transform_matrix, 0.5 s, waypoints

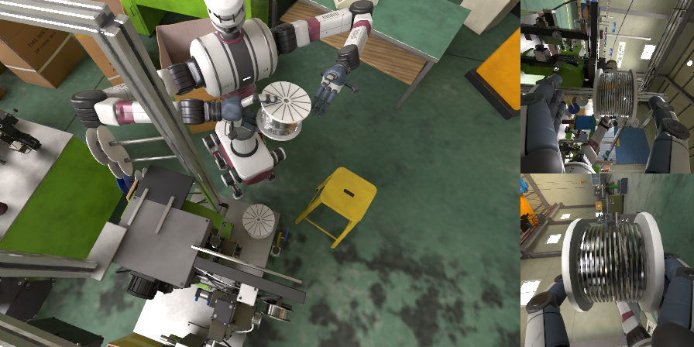R 441 -51 1466, 40 91 -8, -1 -9 -100, 96, tips 0 -50 146, 23 64 145, 0 64 145, -23 65 145. L 446 143 1416, 48 -88 4, 0 4 100, 123, tips 0 71 145, 23 -70 147, 0 -70 147, -23 -70 147. Camera 857 -296 2112, -35 17 -92, 46 89 -1
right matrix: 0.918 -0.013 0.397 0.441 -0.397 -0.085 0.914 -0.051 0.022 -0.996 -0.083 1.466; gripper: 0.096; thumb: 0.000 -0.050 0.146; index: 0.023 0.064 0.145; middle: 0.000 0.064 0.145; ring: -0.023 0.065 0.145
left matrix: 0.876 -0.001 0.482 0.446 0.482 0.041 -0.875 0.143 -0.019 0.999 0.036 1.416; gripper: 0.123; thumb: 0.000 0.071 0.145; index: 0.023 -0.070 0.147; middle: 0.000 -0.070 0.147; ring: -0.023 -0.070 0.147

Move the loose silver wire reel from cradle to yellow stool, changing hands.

right matrix: 0.870 0.021 0.493 0.485 -0.492 -0.038 0.870 -0.004 0.037 -0.999 -0.023 1.432; gripper: 0.081; thumb: 0.000 -0.026 0.143; index: 0.023 0.039 0.147; middle: 0.000 0.039 0.147; ring: -0.023 0.039 0.147
left matrix: 0.877 -0.002 0.481 0.445 0.481 0.041 -0.876 0.143 -0.018 0.999 0.037 1.418
